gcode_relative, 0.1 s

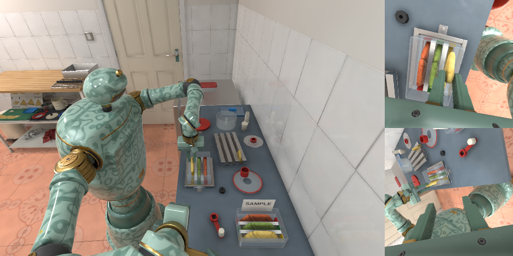R 483 -349 307, -2 71 -71, 0 -71 -71, 46. L 422 19 142, 0 0 -100, -98 -17 0, 14. Base. Camera 574 -596 790, -18 78 -59, 98 20 -4

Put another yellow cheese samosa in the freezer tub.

T2 G91 G1 X-0.2 Y0.4 Z-3.2 A0.0 B0.0 C0.0 S11.1
